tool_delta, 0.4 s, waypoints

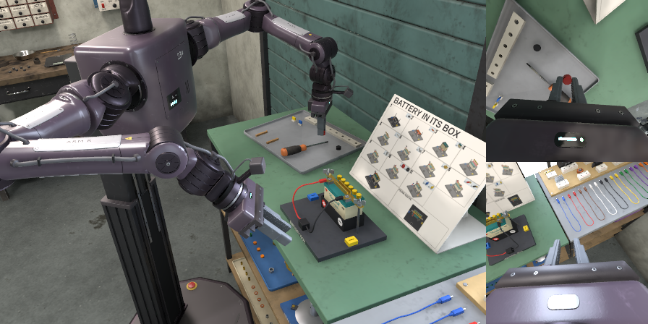R 34 547 614, 70 71 -4, -5 0 -100, 26. L 219 690 1292, 1 100 0, -39 0 -92, 17. Base. Camera 814, -4 52 85, 100 8 0

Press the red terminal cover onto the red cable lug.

R500500500 L545641470500499458483 B500500500
